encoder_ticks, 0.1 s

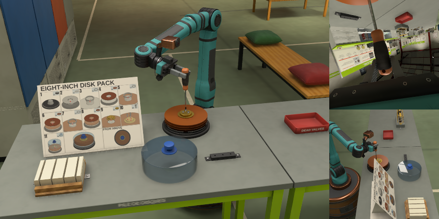R joints 29 -9 110 75 97 -104, 570 -40 258, 32 92 -22, -95 33 0, 33. Base. Camera 1937 139 814, -87 -18 -47, -18 98 -3
2381,1949,3301,2903,3154,870,33,0,0,2048

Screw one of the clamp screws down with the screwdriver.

2375,1947,3291,2864,3142,880,28,0,0,2048
